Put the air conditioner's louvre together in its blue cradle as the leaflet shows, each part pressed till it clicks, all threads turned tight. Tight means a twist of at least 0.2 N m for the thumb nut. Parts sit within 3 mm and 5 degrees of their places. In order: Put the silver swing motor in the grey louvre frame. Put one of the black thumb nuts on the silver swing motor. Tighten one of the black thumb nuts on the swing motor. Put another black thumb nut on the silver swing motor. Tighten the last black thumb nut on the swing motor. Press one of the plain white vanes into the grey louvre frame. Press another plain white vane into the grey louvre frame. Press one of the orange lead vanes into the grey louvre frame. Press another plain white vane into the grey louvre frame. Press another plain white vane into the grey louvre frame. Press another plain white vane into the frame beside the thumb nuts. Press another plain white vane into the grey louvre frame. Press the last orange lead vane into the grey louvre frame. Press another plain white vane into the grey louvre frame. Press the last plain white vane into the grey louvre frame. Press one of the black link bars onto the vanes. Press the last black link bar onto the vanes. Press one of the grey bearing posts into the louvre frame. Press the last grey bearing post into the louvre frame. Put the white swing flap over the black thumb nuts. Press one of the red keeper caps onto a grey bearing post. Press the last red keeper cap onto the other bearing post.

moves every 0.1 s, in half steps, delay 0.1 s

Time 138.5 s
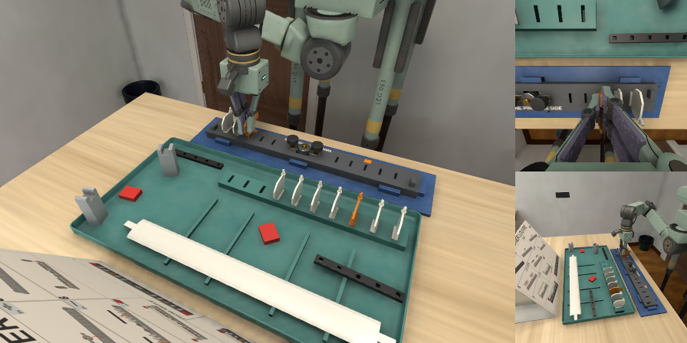C542 R493601402500600500411500546002e463555486

R500512500
R500512500
R500512500
R500514500
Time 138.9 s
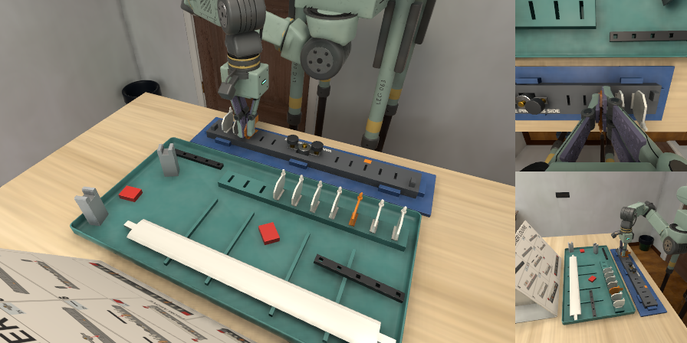C542 R493602402500600500411500546002e463555486

R500512500
R500510500
R500506500
R500500500
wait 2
